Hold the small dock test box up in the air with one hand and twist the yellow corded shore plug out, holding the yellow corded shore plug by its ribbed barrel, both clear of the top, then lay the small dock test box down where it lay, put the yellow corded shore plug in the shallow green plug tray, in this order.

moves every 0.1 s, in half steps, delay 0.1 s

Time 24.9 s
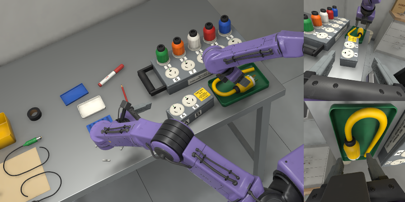C553 R530821502541587528445500584060e582745464 L457807461575539554559500419094e474739393

R489426480
R493452488
hold
hold
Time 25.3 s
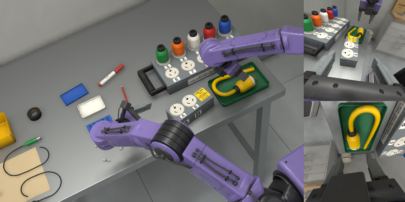C553 R529810499542587528445500584060e583740461 L457807461575539554559500419094e474739393

hold
hold
hold
hold
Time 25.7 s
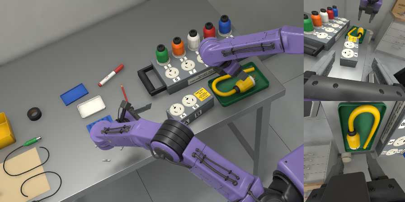C553 R529809499542587528445500584060e583740461 L457807461575539554559500419094e474739393

hold
hold
hold
hold
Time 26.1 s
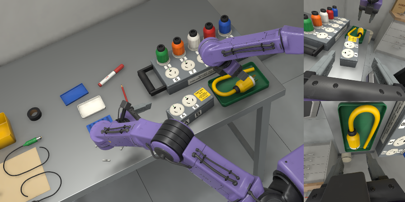C553 R529809499542587527445500584060e583740461 L457807461575539554559500419094e474739393

done
